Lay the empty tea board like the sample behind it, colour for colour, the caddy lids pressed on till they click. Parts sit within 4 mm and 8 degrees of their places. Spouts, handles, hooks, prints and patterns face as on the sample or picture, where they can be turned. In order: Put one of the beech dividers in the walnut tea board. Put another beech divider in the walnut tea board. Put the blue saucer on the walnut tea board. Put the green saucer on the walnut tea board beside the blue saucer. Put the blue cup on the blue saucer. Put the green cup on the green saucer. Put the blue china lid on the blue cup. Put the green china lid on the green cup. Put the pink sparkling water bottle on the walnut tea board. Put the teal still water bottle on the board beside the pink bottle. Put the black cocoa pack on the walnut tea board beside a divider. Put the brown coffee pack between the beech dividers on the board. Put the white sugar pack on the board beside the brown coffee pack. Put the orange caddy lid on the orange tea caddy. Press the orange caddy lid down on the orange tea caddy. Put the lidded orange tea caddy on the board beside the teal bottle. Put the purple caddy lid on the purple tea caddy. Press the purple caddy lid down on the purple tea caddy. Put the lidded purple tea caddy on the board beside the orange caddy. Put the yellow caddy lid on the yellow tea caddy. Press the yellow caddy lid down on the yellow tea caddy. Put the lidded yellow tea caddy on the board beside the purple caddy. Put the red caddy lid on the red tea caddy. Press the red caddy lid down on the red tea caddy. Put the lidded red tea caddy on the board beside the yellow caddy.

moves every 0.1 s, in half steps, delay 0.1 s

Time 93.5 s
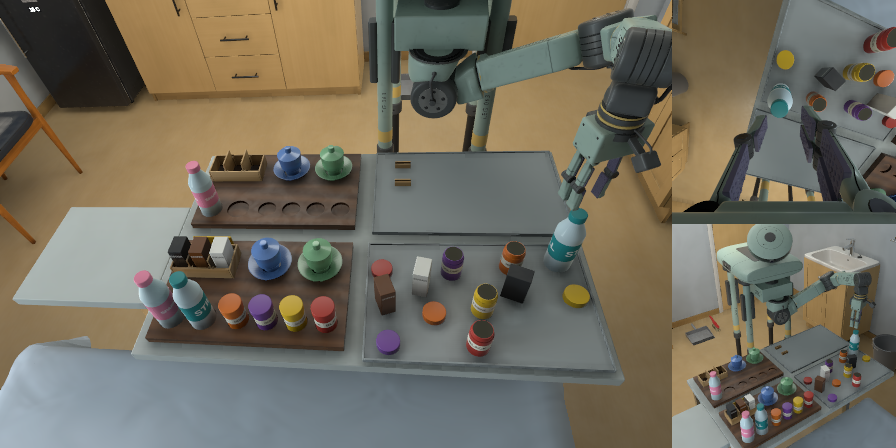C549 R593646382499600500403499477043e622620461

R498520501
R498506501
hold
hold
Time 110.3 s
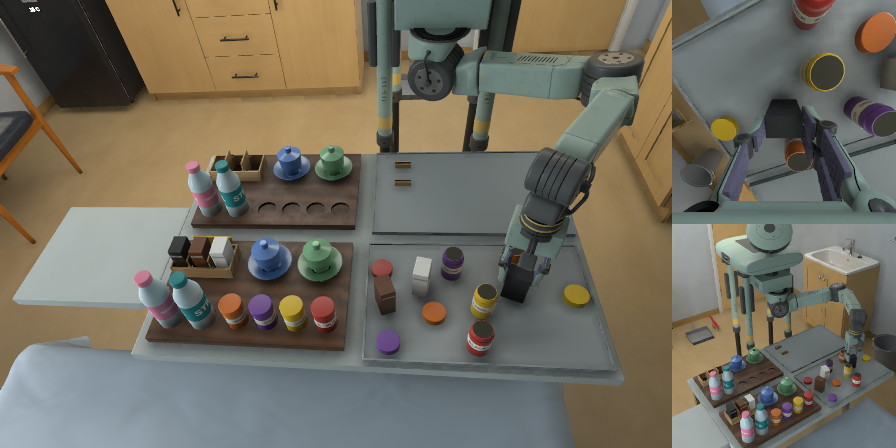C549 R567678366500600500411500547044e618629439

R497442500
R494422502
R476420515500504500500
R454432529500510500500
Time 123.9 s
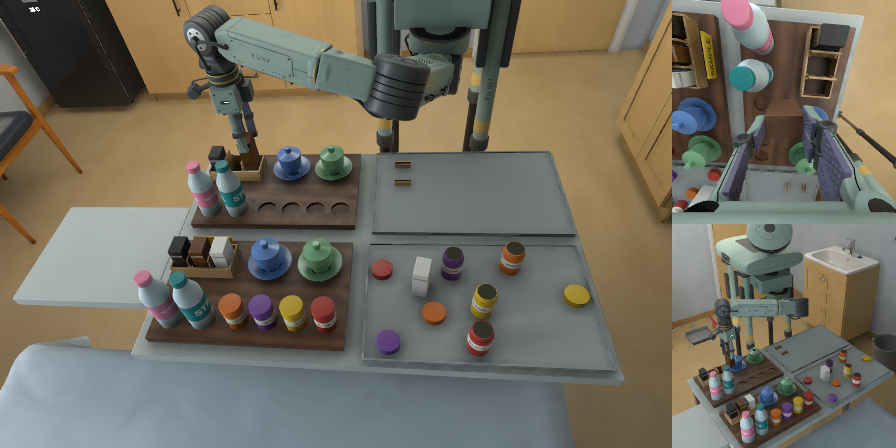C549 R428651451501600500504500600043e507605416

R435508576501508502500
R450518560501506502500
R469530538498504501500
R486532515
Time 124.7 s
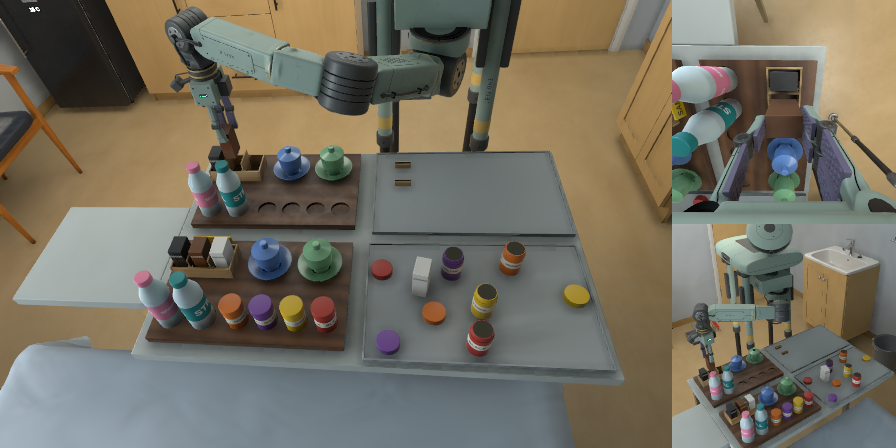C549 R415659467500600500509500600043e493608423

hold
hold
R500510500
R502522499
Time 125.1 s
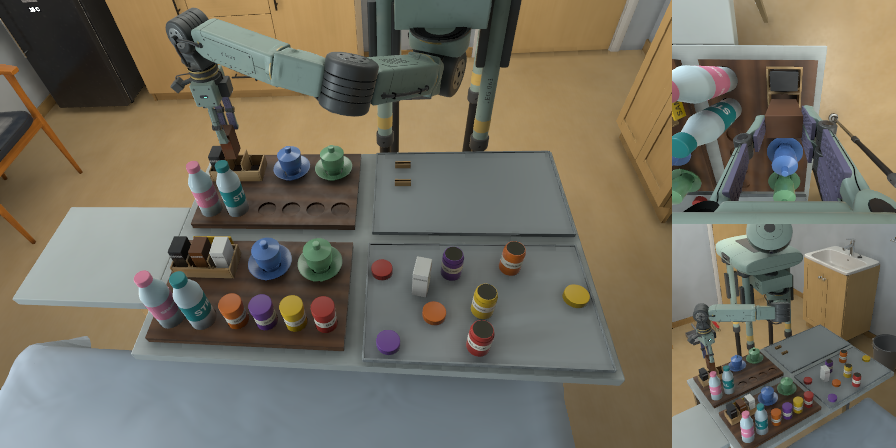C549 R415660467500600500509500600043e493608423

R502540499
R502552499
R501558502
R500554500
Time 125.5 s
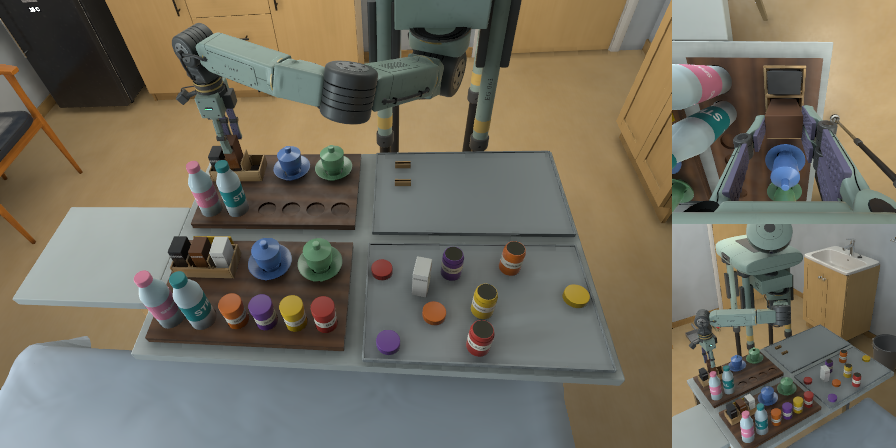C549 R415670467500600500509500600043e493612421

R500538500
R500522500500500500509
R501508502
R501502502
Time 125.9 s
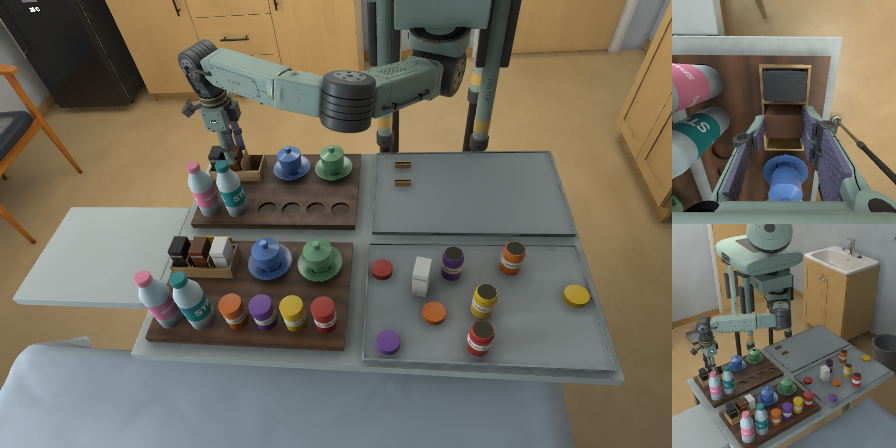C549 R415676467501600500509500600049e492615420

R500500500
R500498500
R500488500
R502474499500500500504
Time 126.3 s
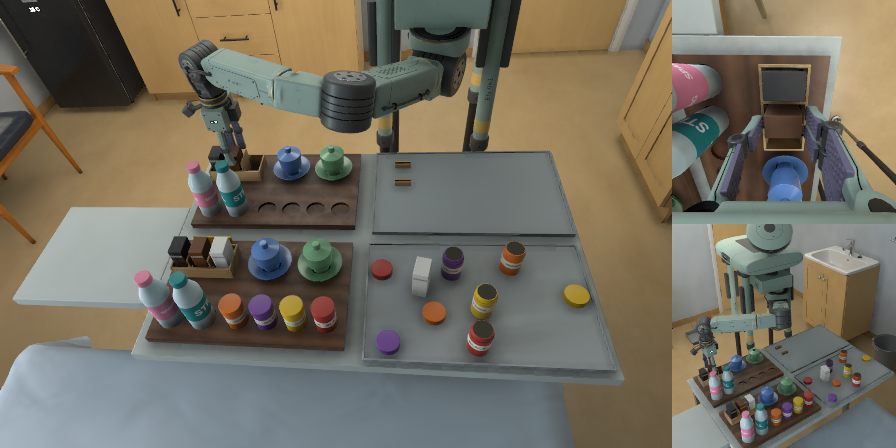C549 R416675467500600500509500600053e492614420

R507452492
R517440482500502500500
R538448464
R561470447500504500500
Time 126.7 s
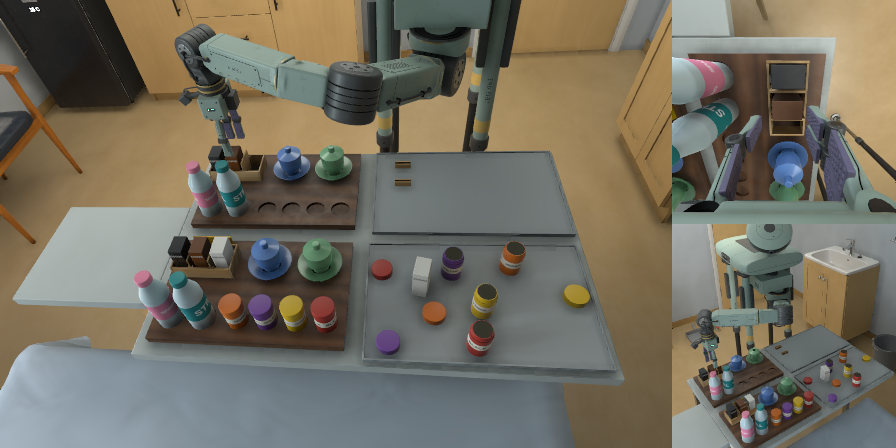C549 R419664463500600500510500599057e498610419

R575486434502504499500
R581494427502504499500e590508453
R579498429500504500500
R582498426499506498500
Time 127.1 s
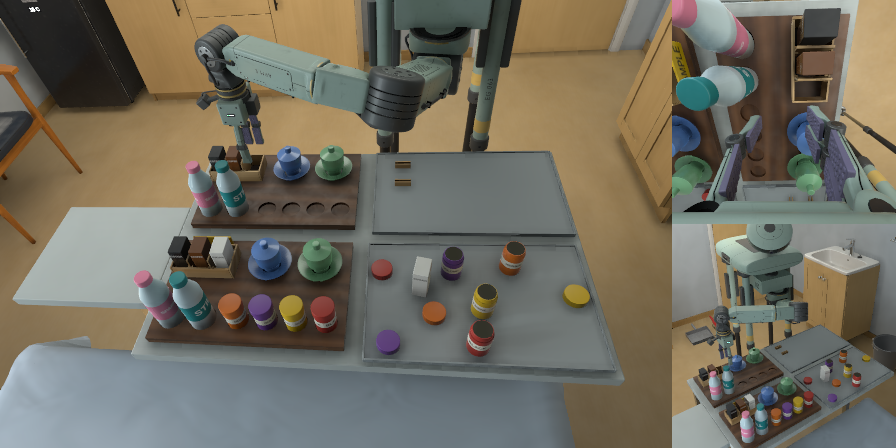C549 R436662449499600500513500599056e517610409

R582496429
R582496426500504497500
R582498426502504499500
R582498426500506500500
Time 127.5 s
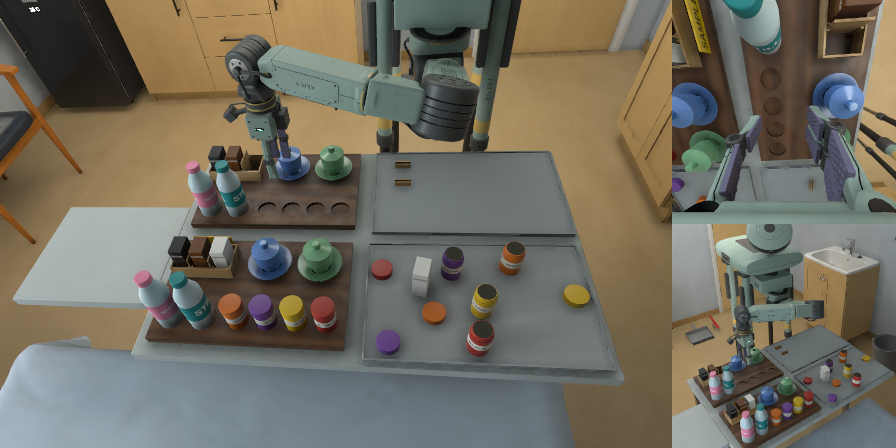C549 R453661433500600500517500599057e538613404

R582496429499506498500
R582496426499504498500
R579496429500504497500
R581498427500504497500
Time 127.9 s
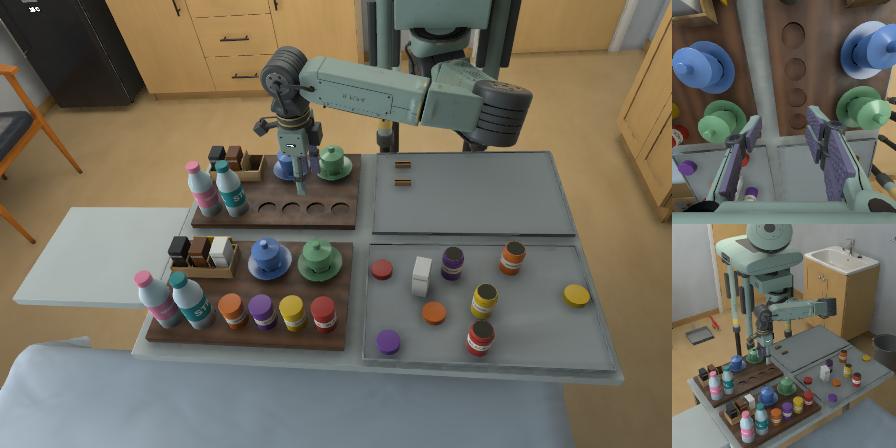C549 R471661418500600500520500598057e559616403

R580498430499504498500e585508517
R582496429500504500500e586492528
R582496426500504500500
R581496427499504498500
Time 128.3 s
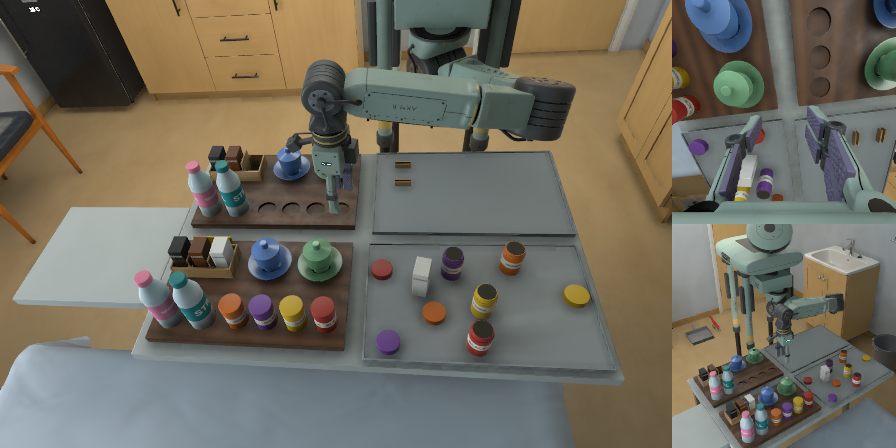C549 R488660403500600501523500597057e576617408

R582498426499504498500e564500529
R581496427499506498500e559484536
R582496426e555492534
R580496430500504500500
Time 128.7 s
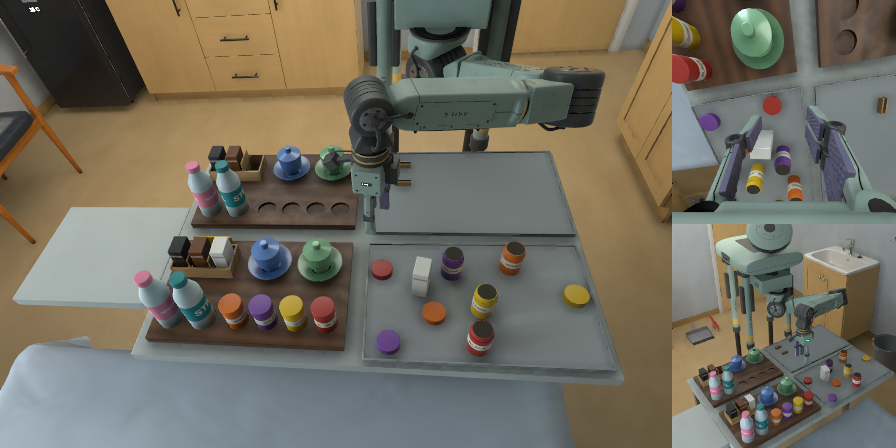C549 R506659388500600500527500596056e589617415

R579502431500504500500
R574508435499504498500e532500523
R556530448e524490522
R536546465499502498500e521502514
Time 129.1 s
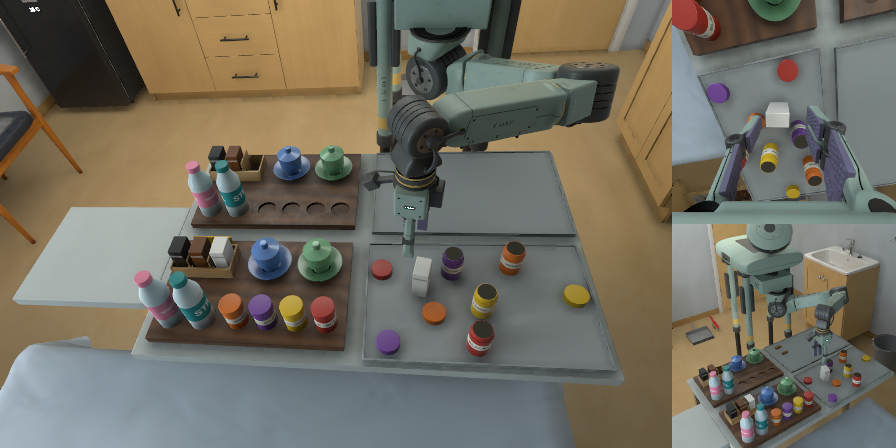C549 R521662374500600501529499596056e596618420

R515546486
R505536496
R498518501
hold
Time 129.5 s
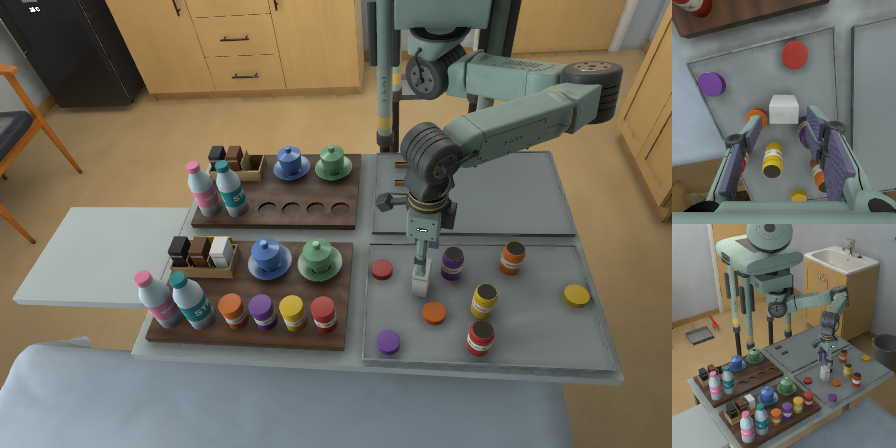C549 R523669373501600500530499595057e598621420

hold
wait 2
R500508500
R502518499500502500500
R502532499
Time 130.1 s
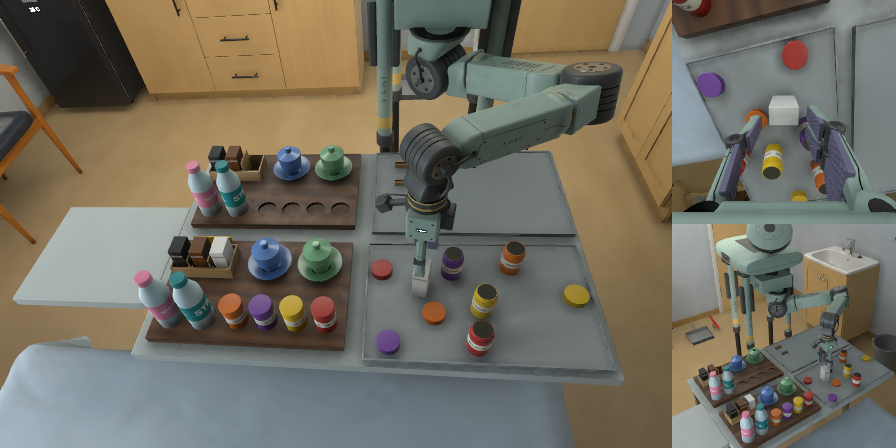C549 R523670373501600500530500595056e598622420

R500540500
R500536500
R500526500
hold
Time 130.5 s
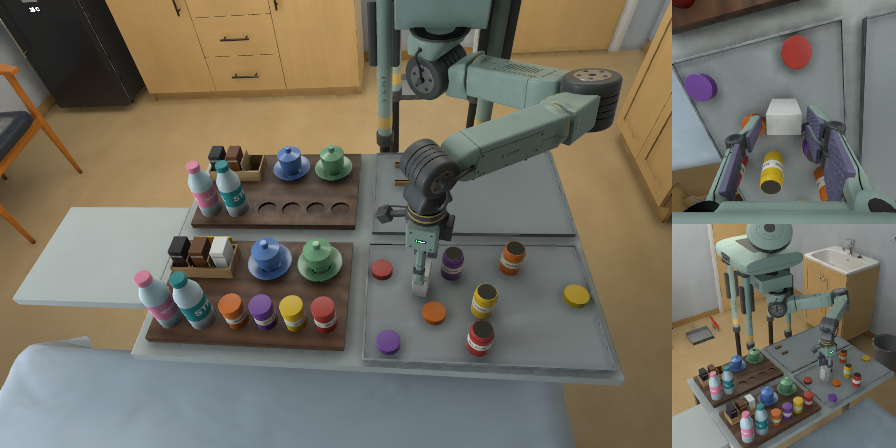C549 R523678372501600500531500595057e599625419

hold
R500500500
R500500500500500500485
hold
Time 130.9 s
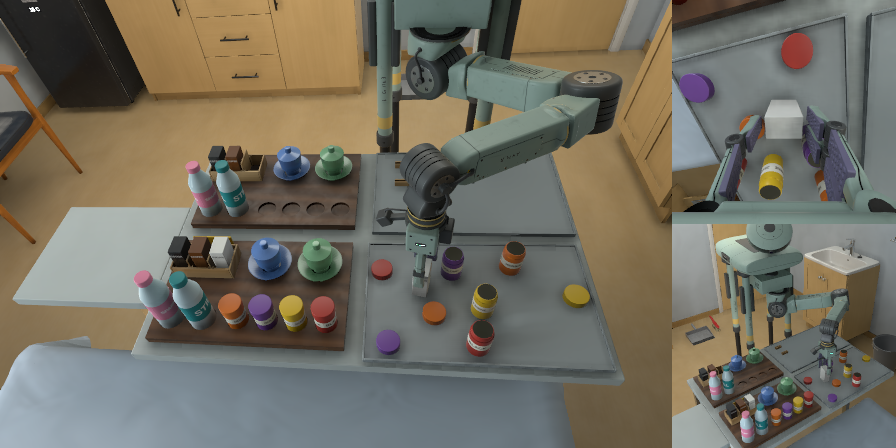C549 R523679373501600500531500595056e599625419

hold
hold
hold
hold
R500492500
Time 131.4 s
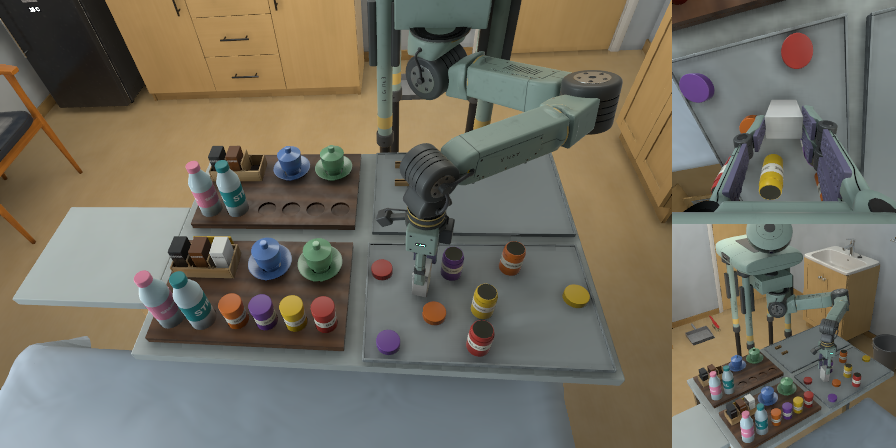C549 R523679372501600500531500595043e599625419

R500480500
R500460500
R498438501
R487436512
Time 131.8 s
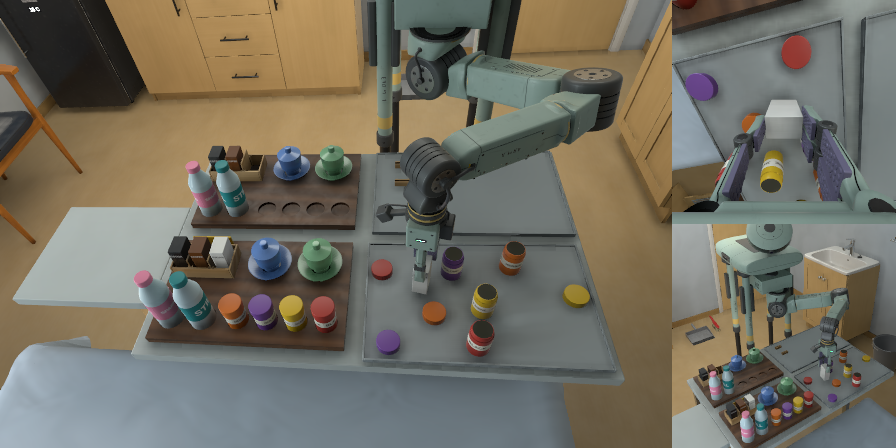C549 R523673372501600500531500595043e598622420

R467452532500498500500
R445472553500496500500
R430484567500496500500
R419486578500496500500
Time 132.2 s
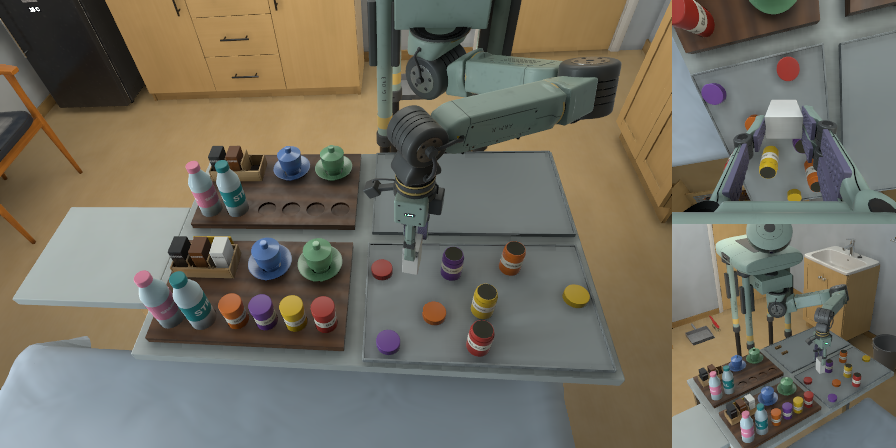C549 R514663381501600500529500596043e594616418

R419486578500494500500
R417486579501494502500
R419486578501494502500
R418486581501494502500e434490472
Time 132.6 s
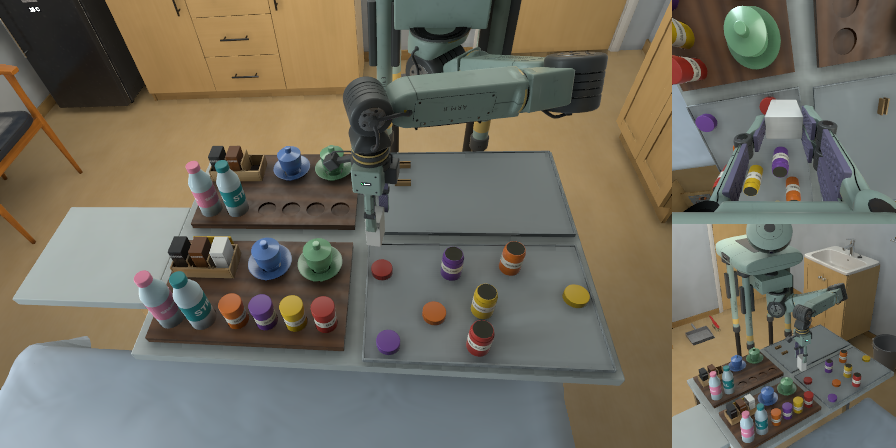C549 R497661397500600500525500597043e583610414

R418486581500494500500e428502467
R418488581
R415486581501496502500e412496473
R417484579501494502500e406502475
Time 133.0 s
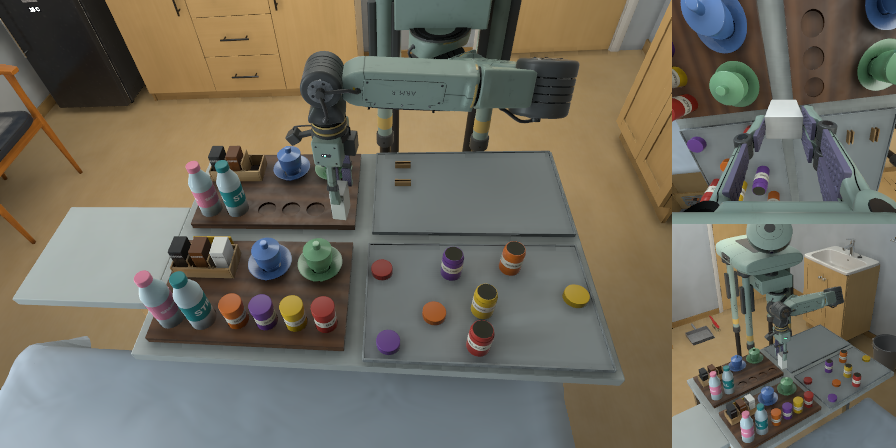C549 R480658414501600499522500598043e566608408

R417486579501494502500e404492485
R419486578500494500500e397494489
R418486581500494500500e392502493
R417486582501494502500e392494503
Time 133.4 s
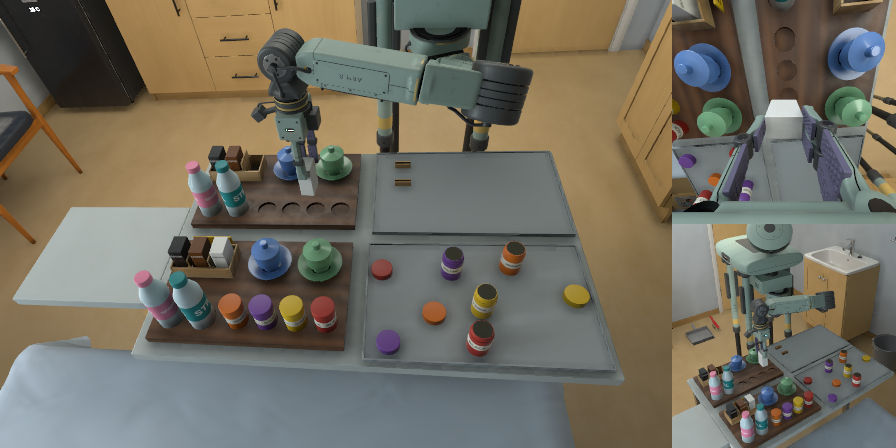C549 R462655431501600499517500599043e544608406

R419486578501496502500e398486514
R417486579501496502500e389502515
R419492578501494502500e391508521
R417498579501494502500e397498532
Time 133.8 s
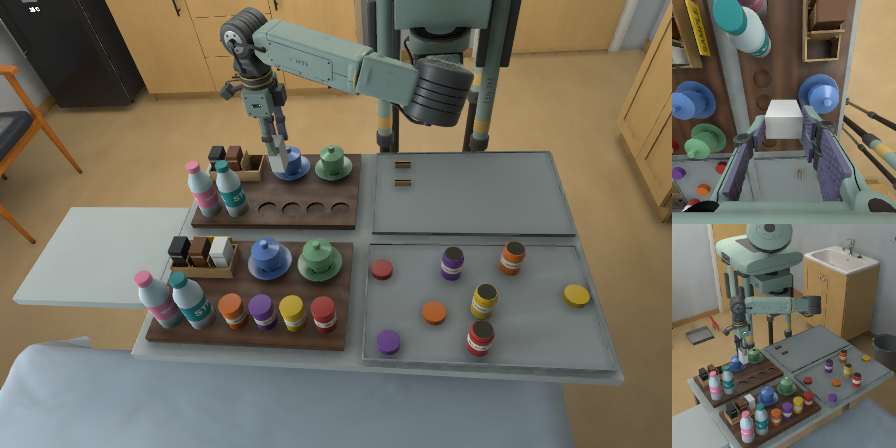C549 R444652448501600500514500599043e521607409

R420500577500494500500
R433510567
R450524547500498503500
R471532524500498503500
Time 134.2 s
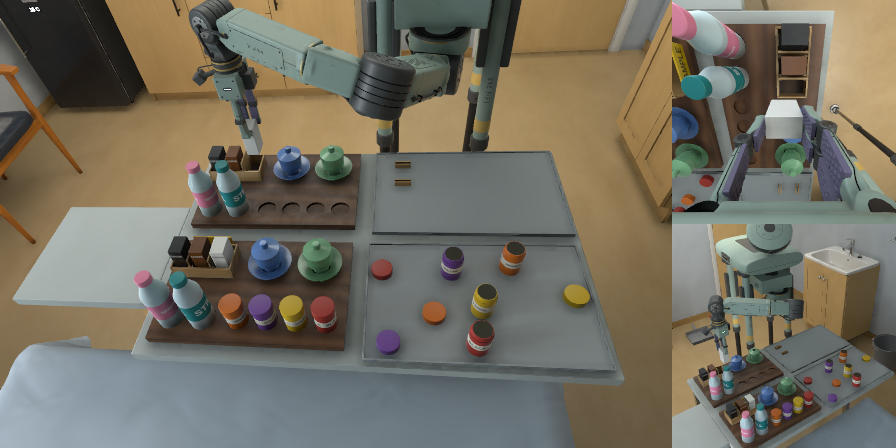C549 R429653463501600500510500599043e503606417

R489532508
R497526502
hold
R502502499
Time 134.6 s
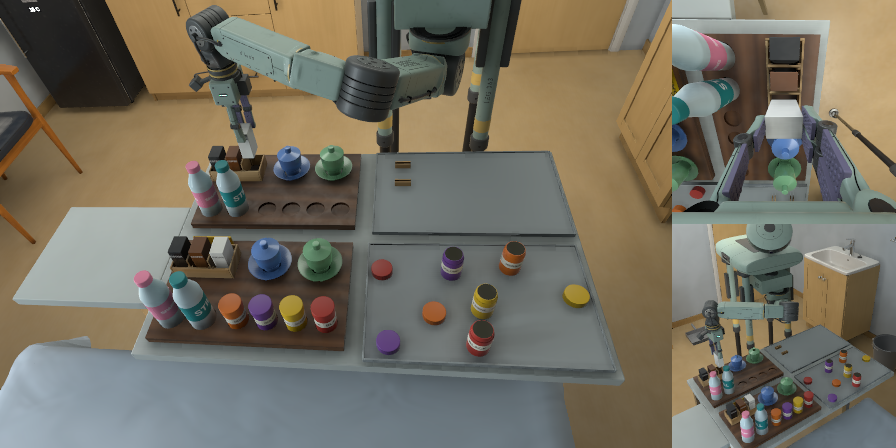C549 R426659466501600500509500600043e501608417

R500500500
hold
R500500500
hold
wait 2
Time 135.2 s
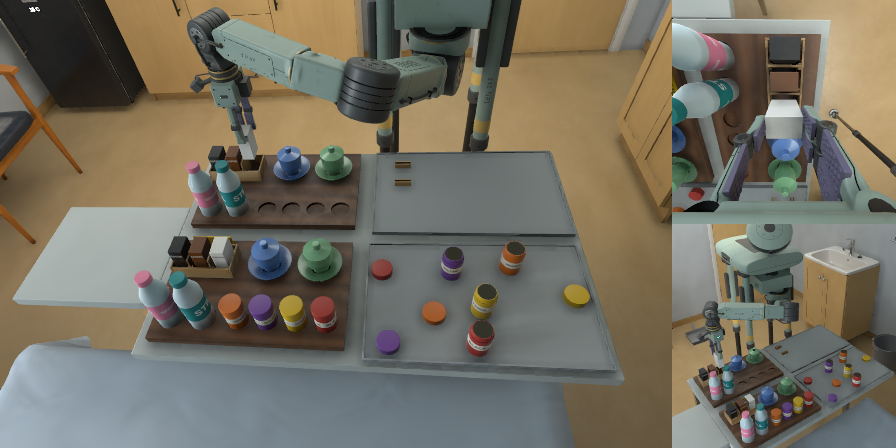C549 R426659465500600500509500600043e502608417

R501506502
R504512502500502500500
R503516500
R502522499
R500536500
